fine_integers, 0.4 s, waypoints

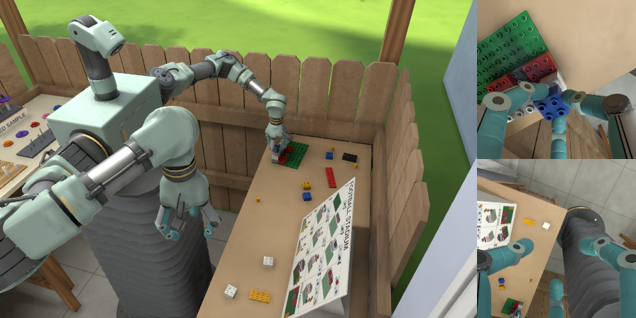R 383 -269 481, 0 0 -100, -98 17 1, 60, tips 0 -38 146, 33 19 147, -33 19 146. L 387 522 89, 0 6 -100, -11 -99 -6, 24, tips 0 15 143, 20 -8 146, -22 -9 146. Base. Camera 633 -645 1014, -27 72 -64, 95 31 -5
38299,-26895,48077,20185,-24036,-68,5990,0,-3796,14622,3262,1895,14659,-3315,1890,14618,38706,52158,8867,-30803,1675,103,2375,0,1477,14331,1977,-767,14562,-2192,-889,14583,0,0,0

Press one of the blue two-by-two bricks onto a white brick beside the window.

38266,-26877,48087,20191,-24043,-85,6011,0,-3742,14620,3362,1842,14655,-3320,1901,14612,38698,52248,6715,-30807,1687,79,883,0,781,14012,-321,-167,13463,8,-288,13583,0,-3,2
